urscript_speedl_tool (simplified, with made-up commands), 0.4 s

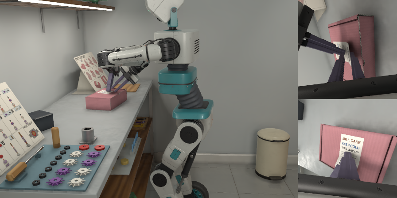R -266 422 1861, -17 83 -54, 24 56 79, 0. L -224 411 1840, -71 67 22, 64 74 -20, 18. Base. Camera 512, -1 25 97, 100 3 0

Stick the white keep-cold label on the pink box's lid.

right: speedl(in_tool([0.000, 0.000, 0.000, 0.00, 0.00, 0.00]), a=5)
right: rq_move(255)
left: speedl(in_tool([-0.088, -0.002, -0.007, 0.00, 0.00, 0.00]), a=5)
left: rq_move(219)
set_base([0.000, 0.000, 0.000])
